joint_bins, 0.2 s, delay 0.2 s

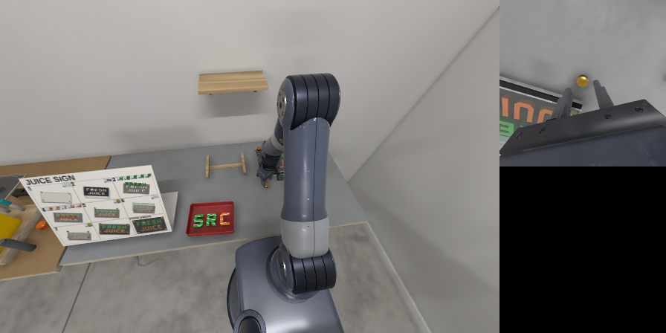R joints 1 43 103 0 34 -38, 451 -4 55, 0 0 -100, -60 80 0, 42. Torso joints 590. Base. Head -8 52. Camera 16 143 749, 61 -9 -79, -14 -99 0

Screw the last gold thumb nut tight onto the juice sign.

128 128 128 128 128 128 97 128 128 128 128 128 128
